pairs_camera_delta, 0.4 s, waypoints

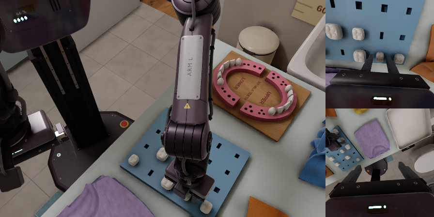R -221 106 536, 2 57 82, -87 41 -27, 110. L 64 222 797, 1 57 82, 83 46 -33, 39. Base. Camera 831, -1 -57 -82

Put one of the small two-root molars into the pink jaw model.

R: position x=+1 y=+0 z=+0 rotation rx=+0.0 ry=-0.1 rz=+0.0 | L: position x=+0 y=+6 z=+8 rotation rx=-0.1 ry=+0.0 rz=+0.0 | base forward=+0 left=+0 turn_left=+0.0
